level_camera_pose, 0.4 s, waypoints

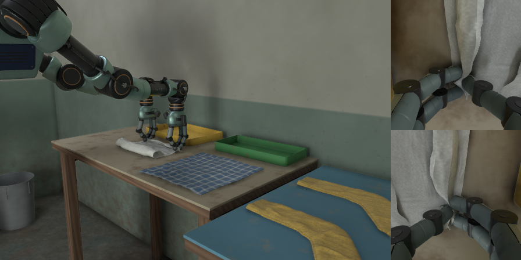R -74 365 1338, 0 100 0, 71 0 70, 0, tips 0 -12 146, 12 2 146, -12 3 146. L -213 366 1483, 0 100 0, -71 0 -70, 0, tips 0 15 145, 12 -2 146, -12 2 144. Base. Camera 382, 0 22 98, 100 0 0
R481591584500600500571500570000t500500500i500500500m500500500 L447591621500600500429500430000t500500500i500500500m500500500 B500500500

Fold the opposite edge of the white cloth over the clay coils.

R479584582494600496571507570000t500518492i500488494m500490495 L444584618500600492429495430000t500487495i500511495m500508496
